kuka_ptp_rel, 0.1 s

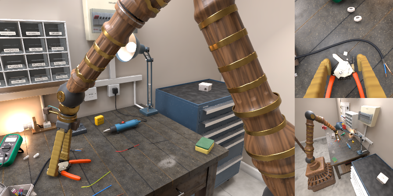R joints -35 24 114 10 27 -26, 674 497 883, 18 23 -96, 80 -61 0, 80. Camera -90 569 1401, 78 -53 -32, -56 -83 0

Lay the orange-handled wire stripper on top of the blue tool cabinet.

PTP_REL {A1 0.02, A2 0.05, A3 -0.05, A4 0.08, A5 0.06, A6 -0.13}
GRIP(39.9)
